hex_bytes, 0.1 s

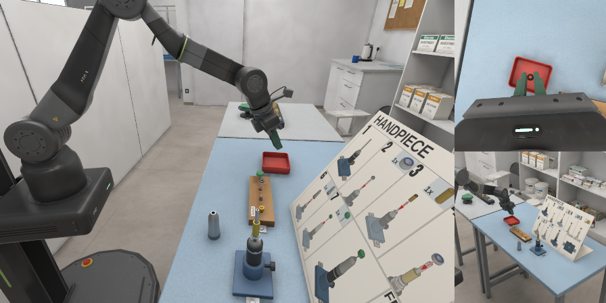R 162 319 687, 43 90 9, 21 0 -98, 14. Camera 1254, 0 45 89, 100 0 0

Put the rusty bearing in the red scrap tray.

7CB7EC8658127E57DAFFF
